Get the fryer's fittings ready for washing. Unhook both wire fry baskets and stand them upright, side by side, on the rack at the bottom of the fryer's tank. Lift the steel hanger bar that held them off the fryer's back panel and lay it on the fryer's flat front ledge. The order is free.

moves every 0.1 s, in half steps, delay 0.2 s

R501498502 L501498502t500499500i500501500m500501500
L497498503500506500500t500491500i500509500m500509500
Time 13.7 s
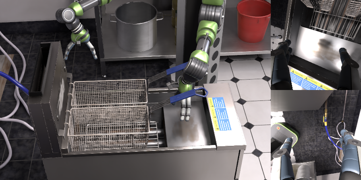C542 R417835695490599488401489493126t500425646i512574647m488574647e469765757 L534836593480593470476526594126t500575645i512426647m488426647e573769676

L489496506500516503500t500488500i500512500m500512500
L481496508499526506500t500489500i500511500m500511500
L476496509499534508500t500489500i500511500m500511500
L475494510500536510500t500489500i500511500m500511500
L473492512500538510500t500489500i500511500m500511500
L470488511499540511500t500489500i500511500m500511500
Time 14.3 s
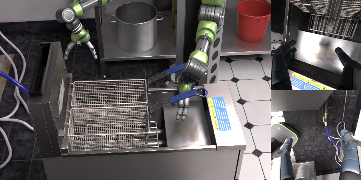C542 R417835695490599488401489493126t500425646i512574647m488574647e469765757 L530835594473592473490525596102t500560646i512441647m488441647e572768674

L467488514497540515500t500489500i500511500m500511500
L463484515496542521500t500489500i500511500m500511500
L458480519497544528500t500489500i500511500m500511500
L452472521495546532500t500489500i500511500m500511500
L448466525492550538500t500494499i500505499m500505499
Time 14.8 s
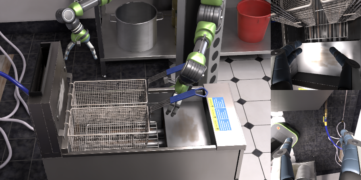C542 R417835694490599488401489493126t500425646i512574647m488574647e469765757 L523833596456588482515527595069t500544646i512457647m488457647e571767672

L448462525488554539500t500497500i500503500m500503500
L448458522482560538500t500494499i500505499m500505499
L451454519475566533500t500487497i500510498m500510498
L457454517467570527500t500496500i500503500m500503500
L466454518462574520500t500503501i500499501m500499501
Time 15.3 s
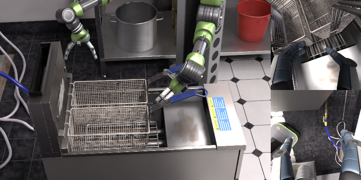C542 R417835695490599488401489493126t500425646i512574647m488574647e469765757 L512826601431572498541541581050t500534645i512467646m488467646e570766669

L475456517459574513500i500496501m500496501
L485456520458576506500
L495460522456574500500
L502460524455574495500
L510462525454574494500
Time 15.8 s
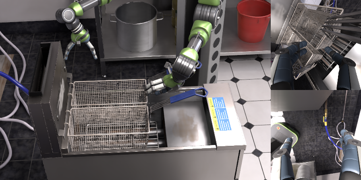C542 R417835694490599488401489493126t500425646i512574647m488574647e469765757 L505816605427566518568564537049t500534646i512468646m488468646e566765669

L513462525452574492500
L514462527452574492500
L516462529451574491500
L518464529453574490500
L520464528451572488500
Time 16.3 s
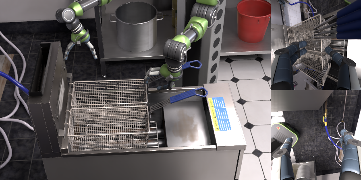C542 R417835695490599488401489493126t500425646i512574647m488574647e469765757 L507809610444578528574562475050t500534646i512467646m488467646e565768676

L520466528451572488500
L520466528451570488500
L520466528451570488500
L520466528451570488500
L521468529451570488500
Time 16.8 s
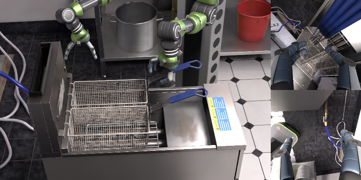C542 R417835695490599488401489493126t500425646i512574647m488574647e469765757 L512802615465591522550538422050t500534646i512467646m488467646e568772687

L520470528454564488500
L519472523458556490500
L513478515470540491500
L508486509
L503494503493508498500
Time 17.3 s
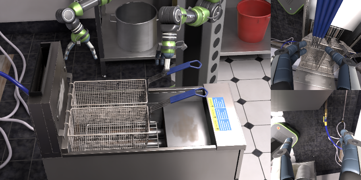C542 R417835695490599488401489493126t500425646i512574647m488574647e469765757 L516796620479598505513508401050t500534646i512467646m488467646e574775697

hold
hold
hold
hold
L503498503
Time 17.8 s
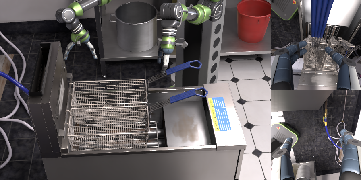C542 R417835695490599488401489493126t500425646i512574647m488574647e469765756 L516795620482598499504500400050t500534646i512467646m488467646e575775700

L504498505
hold
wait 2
L501510502500502500500
L503526500
L503552500
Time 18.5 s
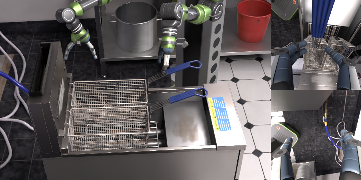C542 R417835695490599488401489493126t500425646i512574647m488574647e469765757 L517795621481598499504500400050t500534646i512467646m488467646e576775701

L503568500498502501500
L500576500
L496574501t500495500i500504500m500504500
L493562501t500488500i500512500m500512500
L491550502t500487500
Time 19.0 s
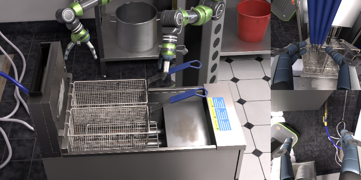C542 R417835695490599488401489493126t500425646i512574647m488574647e469765757 L517805620481598499502500400050t500534646i512467646m488467646e578776704

L493536501t500487500i500512500m500512500
L496524501t500488500i500512500m500512500
Lt500494500i500510500m500510500
Lt500494500i500505500m500505500
Lt500498499i500501500m500501500
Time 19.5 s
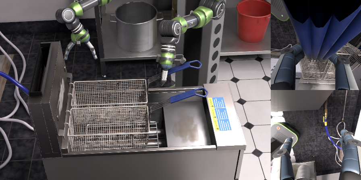C542 R417835695490599488401489493126t500425646i512574647m488574647e469765756 L515816620481598499502500400016t500516646i512483647m488483647e579776705

Lt500493498i500503499m500503499
Lt500499500i500502500m500502500
Lt500496499i500503499m500503499
Lt500497501i500504501m500504501
Lt500496500i500504500m500504500
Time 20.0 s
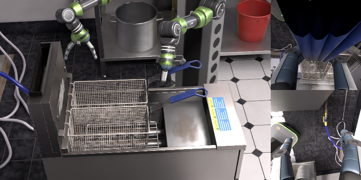C542 R417835695490599488401489493126t500425646i512574647m488574647e469765756 L515816620481598499502499400006t500511645i512488646m488488646e579776705

Lt500496500i500504500m500504500
Lt500497500i500505500m500505500
L501498502501500502500t500495497i500505498m500505498
L504496502501500507500t500487493i500510495m500510495
L504492502500500513500t500480489i500516492m500516492
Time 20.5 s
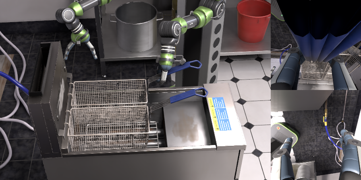C542 R417835695490599488401489493126t500425646i512574647m488574647e469765756 L515816620481598499502500400000t500505645i512494646m488494646e579776705

L507486502499500521500t500484491i500513494m500513494
L507478502502500524500t500492496i500507497m500507497
L507472502503500523500t500499500i500502500m500502500
L505464503505498516500t500503502i500498501m500498501
L503454503509496511500t500493497i500504498m500505498
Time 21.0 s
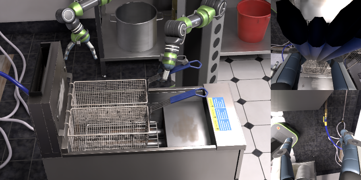C542 R417835695490599488401489493126t500425646i512574647m488574647e469765757 L515814620469595501502501400000t500503643i512497645m488496645e581776708

L503444503512496508500t500484491i500511494m500513493
L503442503514496507500t500479488i500514493m500518491
L504448505512496508500t500481488m500518490
L503460503509498511500t500482489m500517491
R503498503 L504472502504498512500t500483490
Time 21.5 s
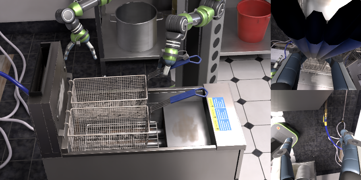C542 R417835695490599488401489493126t500425646i512574647m488574647e470765757 L515805621470595507505510401000t500502643i512498645m488493647e579776703

hold
hold
hold
hold
L498494501
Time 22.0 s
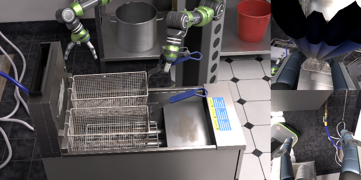C542 R417835695490599488401489493126t500425646i512574647m488574647e470765757 L516803621469595509506512401000t500502643i512498645m488494646e578776702

R501498502 L500492503
L507486502500500510500
L518478503
R503498503 L538480502499500508500
L555486504500500510500
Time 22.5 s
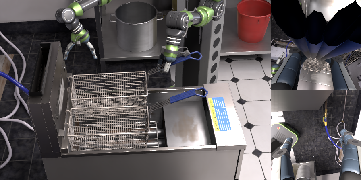C542 R417835695490599488401489494126t500425646i512574647m488574647e470765757 L517802621469595509506512401000t500502643i512498645m488494646e578776702

L557514503
L544540503499500508500
L525572503
L510594502
L501606502
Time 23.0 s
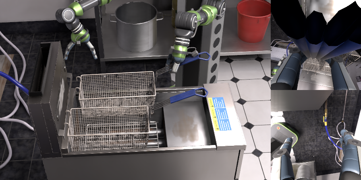C542 R417835695490599488401489493126t500425646i512574647m488574647e469765757 L526807621470595510506512401000t500502643i512498645m488494646e581776707

L498610501499500508500
L497608503
L498606504499500508500
L498598504
L501586504499500508500
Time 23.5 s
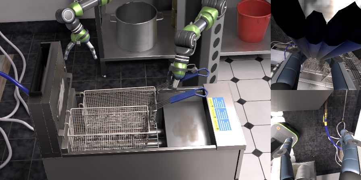C542 R417835695490599488401489493126t500425646i512574647m488574647e469765757 L525830621470595510506512401000t500502643i512498645m488494646e583776709

L500568503
L501552502498500507500
L500540500495500504500
L500532500493502501500
L498524501490502500500
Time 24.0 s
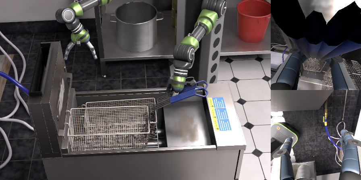C542 R417835695490599488401489493126t500425646i512574647m488574647e469765757 L525845621472595510506512401000t500502643i512498645m488494646e582776708

L498518501490504498500
L498510501492502496500m500514493
L498504501
L500502503499500498500
hold
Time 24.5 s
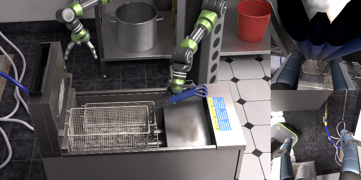C542 R417835695490599488401489493126t500425646i512574647m488574647e469765757 L525850621474596504505506400000t500500643i512498645m488497645e582776708

hold
hold
L500506500493504488500t500489493i500509495m500510495
L499510498488506482500t500496498i500504498m500505498
L499510498t500514502i500488501m500489501
L500506500t500521502i500481501m500477501
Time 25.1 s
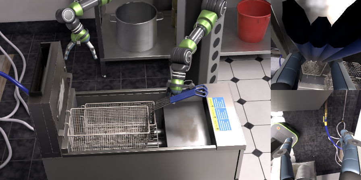C542 R417835695490599488401489493126t500425646i512574647m488574647e469765757 L525851621477597503504504400000t500501643i512497645m488497645e582776708

Lt500526503i500475502m500478501
L501500502499500498500t500524502i500478502m500479501
Li500485501m500487501
Lm500492500
hold
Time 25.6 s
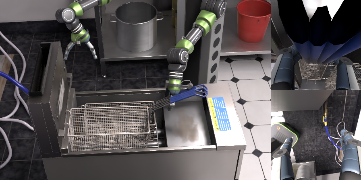C542 R417835695490599488401489493126t500425646i512574647m488574647e469765757 L525852620482598500502500400039t500529646i512473647m488473647e582776708

hold
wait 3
L501490502
L501478502
L501456502
L501436502
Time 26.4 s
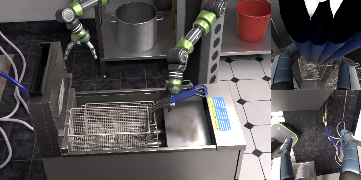C542 R417835695490599488401489493126t500425646i512574647m488574647e469765757 L525851620483598500502500400049t500534646i512467647m488467647e582776708

L500416500
L497402497
L486392483
L472388466500502500500
L461386449
